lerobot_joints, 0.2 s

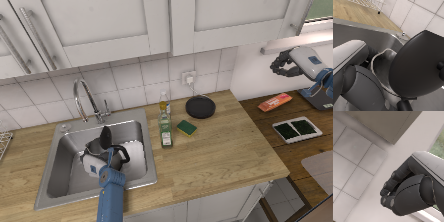R joints -45 64 32 130 -15 -34 85, 634 -557 308, 73 -10 -68, 66 -14 73, 0, tips 21 58 176, 30 74 178, 6 72 177, -18 74 173, -39 77 155. L joints 13 19 -23 83 -30 -39 130, 870 281 -30, 76 -39 -52, -45 -89 -1, 130, tips 21 8 176, 30 -146 177, 6 -139 177, -17 -139 172, -40 -139 150. Torso joints 545. Camera 178 194 805, 66 -28 -70, -46 -89 -7
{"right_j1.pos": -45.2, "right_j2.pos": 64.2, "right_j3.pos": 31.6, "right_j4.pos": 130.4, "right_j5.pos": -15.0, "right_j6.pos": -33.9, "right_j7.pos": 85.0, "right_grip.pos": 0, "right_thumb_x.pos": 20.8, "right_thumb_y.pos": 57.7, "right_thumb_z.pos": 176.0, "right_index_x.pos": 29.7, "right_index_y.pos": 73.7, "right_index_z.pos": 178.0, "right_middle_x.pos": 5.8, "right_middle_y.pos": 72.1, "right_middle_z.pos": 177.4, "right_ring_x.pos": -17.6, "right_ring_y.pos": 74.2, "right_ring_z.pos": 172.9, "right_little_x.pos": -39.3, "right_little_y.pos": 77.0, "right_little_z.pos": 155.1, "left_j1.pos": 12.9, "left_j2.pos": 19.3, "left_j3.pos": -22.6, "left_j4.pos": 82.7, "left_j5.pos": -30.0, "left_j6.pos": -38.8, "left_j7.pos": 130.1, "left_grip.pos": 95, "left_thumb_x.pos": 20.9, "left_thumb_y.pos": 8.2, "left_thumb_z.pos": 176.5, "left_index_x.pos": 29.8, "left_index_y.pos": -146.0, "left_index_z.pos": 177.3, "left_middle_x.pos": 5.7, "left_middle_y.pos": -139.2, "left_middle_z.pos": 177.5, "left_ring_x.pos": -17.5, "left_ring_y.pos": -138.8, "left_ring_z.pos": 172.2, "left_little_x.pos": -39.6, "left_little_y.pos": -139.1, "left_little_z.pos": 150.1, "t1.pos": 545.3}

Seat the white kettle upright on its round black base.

{"right_j1.pos": -45.3, "right_j2.pos": 64.2, "right_j3.pos": 31.6, "right_j4.pos": 130.4, "right_j5.pos": -15.0, "right_j6.pos": -33.9, "right_j7.pos": 85.0, "right_grip.pos": 0, "right_thumb_x.pos": 21.2, "right_thumb_y.pos": 59.2, "right_thumb_z.pos": 175.1, "right_index_x.pos": 29.4, "right_index_y.pos": 71.4, "right_index_z.pos": 177.2, "right_middle_x.pos": 5.8, "right_middle_y.pos": 72.1, "right_middle_z.pos": 177.5, "right_ring_x.pos": -17.6, "right_ring_y.pos": 74.9, "right_ring_z.pos": 172.9, "right_little_x.pos": -39.2, "right_little_y.pos": 77.8, "right_little_z.pos": 155.1, "left_j1.pos": 12.9, "left_j2.pos": 19.3, "left_j3.pos": -22.7, "left_j4.pos": 82.9, "left_j5.pos": -29.8, "left_j6.pos": -39.0, "left_j7.pos": 130.0, "left_grip.pos": 78, "left_thumb_x.pos": 21.9, "left_thumb_y.pos": -29.8, "left_thumb_z.pos": 180.5, "left_index_x.pos": 28.8, "left_index_y.pos": -121.0, "left_index_z.pos": 181.3, "left_middle_x.pos": 5.7, "left_middle_y.pos": -131.2, "left_middle_z.pos": 178.5, "left_ring_x.pos": -17.5, "left_ring_y.pos": -133.8, "left_ring_z.pos": 173.2, "left_little_x.pos": -38.9, "left_little_y.pos": -137.7, "left_little_z.pos": 150.8, "t1.pos": 545.4}
